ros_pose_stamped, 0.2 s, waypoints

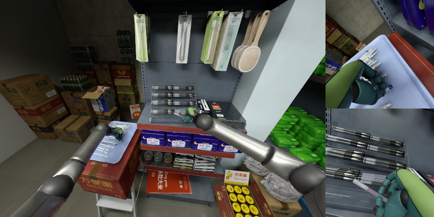R 719 -87 1040, 44 39 -81, 90 -20 39, 0, tips 18 36 106, 19 55 108, 7 45 63, -10 43 56, -22 41 51. L 715 376 816, 0 0 -100, -100 8 0, 0, tips 15 -42 124, 23 -51 126, 6 -51 124, -10 -41 61, -21 -40 55. Camera 139 6 1473, 84 6 -53, 7 -100 0
right_pose: {position: {x: 0.7190, y: -0.0870, z: 1.0405}, orientation: {x: 0.711, y: 0.633, z: 0.306, w: 0.000}}
right_gripper: {position: 0.0000}
right_thumb: {thumb_x: 0.0180, thumb_y: 0.0359, thumb_z: 0.1056}
right_index: {index_x: 0.0191, index_y: 0.0547, index_z: 0.1075}
right_middle: {middle_x: 0.0066, middle_y: 0.0453, middle_z: 0.0627}
right_ring: {ring_x: -0.0097, ring_y: 0.0432, ring_z: 0.0556}
right_little: {little_x: -0.0220, little_y: 0.0414, little_z: 0.0509}
left_pose: {position: {x: 0.7153, y: 0.3764, z: 0.8160}, orientation: {x: 0.679, y: -0.734, z: -0.001, w: 0.002}}
left_gripper: {position: 0.0000}
left_thumb: {thumb_x: 0.0151, thumb_y: -0.0421, thumb_z: 0.1239}
left_index: {index_x: 0.0233, index_y: -0.0513, index_z: 0.1256}
left_middle: {middle_x: 0.0062, middle_y: -0.0509, middle_z: 0.1244}
left_ring: {ring_x: -0.0103, ring_y: -0.0407, ring_z: 0.0607}
left_little: {little_x: -0.0214, little_y: -0.0402, little_z: 0.0549}

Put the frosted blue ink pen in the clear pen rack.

right_pose: {position: {x: 0.7174, y: -0.0855, z: 1.0292}, orientation: {x: 0.711, y: 0.633, z: 0.306, w: 0.000}}
right_gripper: {position: 0.0006}
right_thumb: {thumb_x: 0.0184, thumb_y: 0.0398, thumb_z: 0.1037}
right_index: {index_x: 0.0198, index_y: 0.0507, index_z: 0.1054}
right_middle: {middle_x: 0.0066, middle_y: 0.0454, middle_z: 0.0627}
right_ring: {ring_x: -0.0098, ring_y: 0.0434, ring_z: 0.0554}
right_little: {little_x: -0.0215, little_y: 0.0410, little_z: 0.0512}
left_pose: {position: {x: 0.7152, y: 0.3766, z: 0.8102}, orientation: {x: 0.679, y: -0.734, z: -0.003, w: 0.003}}
left_thumb: {thumb_x: 0.0157, thumb_y: -0.0472, thumb_z: 0.1223}
left_index: {index_x: 0.0230, index_y: -0.0483, index_z: 0.1247}
left_middle: {middle_x: 0.0061, middle_y: -0.0495, middle_z: 0.1239}
left_ring: {ring_x: -0.0106, ring_y: -0.0410, ring_z: 0.0604}
left_little: {little_x: -0.0209, little_y: -0.0401, little_z: 0.0548}
